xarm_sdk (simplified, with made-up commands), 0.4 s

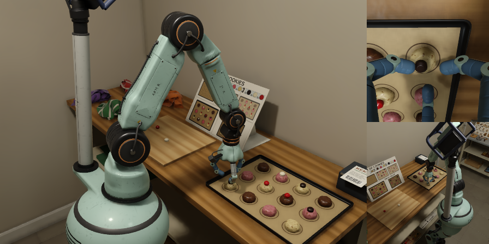R 324 -109 45, -1 0 -100, 51 86 0, 38, tips 0 -28 133, 23 13 132, -23 13 132. Base. Camera -448 -835 797, 55 71 -44, 78 -62 -2
arm.set_servo_cartesian([324.4, -108.5, 44.7, -179.9, -0.5, 149.4])
arm.set_gripper_position(227)
arm.move_thumb(0.0, -28.0, 132.7)
arm.move_index(22.8, 13.4, 132.3)
arm.move_middle(-22.8, 13.4, 132.0)
base.move(0.0, 0.0, 0.0)

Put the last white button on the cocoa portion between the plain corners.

arm.set_servo_cartesian([328.0, -18.5, 58.3, -179.9, -0.6, 149.4])
arm.set_gripper_position(230)
arm.move_thumb(0.0, -27.8, 132.7)
arm.move_index(24.5, 14.4, 132.3)
arm.move_middle(-23.8, 13.4, 133.0)
base.move(0.0, -0.1, 0.0)
